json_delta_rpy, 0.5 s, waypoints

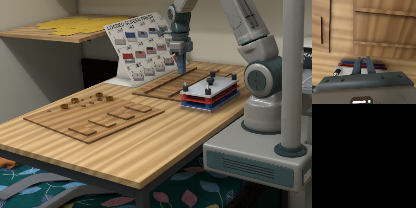R 505 -190 955, 1 0 -100, 19 -98 0, 15. Base. Camera -539 1342 1461, 58 -75 -33, -80 -59 -7

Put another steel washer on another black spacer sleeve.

{"arm": {"position": {"x": -76.1, "y": -91.4, "z": 26.2}, "rotation": {"roll": -0.1, "pitch": 0.3, "yaw": -26.3}, "grip": 0.11}, "base": {"forward": -0.2, "left": 0.0, "turn_left": 0.0}}
